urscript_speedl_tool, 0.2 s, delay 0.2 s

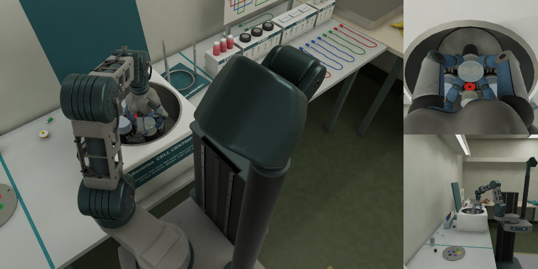R -198 833 743, 0 100 0, -99 0 10, 50, tips 0 -34 156, 34 0 157, 0 35 157, -35 0 157. Base. Camera 1053, -1 77 64, 100 1 0

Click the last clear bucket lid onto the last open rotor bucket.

speedl(in_tool([0.001, -0.001, 0.023, 0.00, 0.00, 0.00]), a=5)
rq_move(200)
set_thumb([0.000, 0.000, 0.000])
set_index([0.000, 0.000, 0.000])
set_middle([-0.005, -0.009, -0.006])
set_ring([0.005, 0.000, 0.000])
set_base([0.000, 0.000, 0.00])
